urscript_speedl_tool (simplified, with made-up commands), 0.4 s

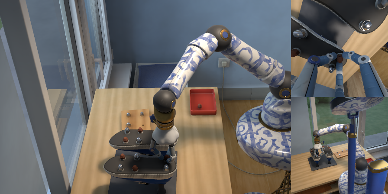R 13 1103 1100, 0 100 -1, 100 0 -3, 19, tips 0 -17 146, 16 8 146, -15 9 146. Base. Camera 1278, -3 60 80, 100 6 0

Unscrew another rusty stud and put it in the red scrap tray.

speedl(in_tool([0.000, 0.001, -0.011, 0.01, -0.01, 2.05]), a=5)
rq_move(201)
set_thumb([0.000, -0.012, 0.001])
set_index([0.010, 0.008, 0.001])
set_middle([-0.010, 0.006, 0.002])
set_base([0.000, 0.000, 0.000])
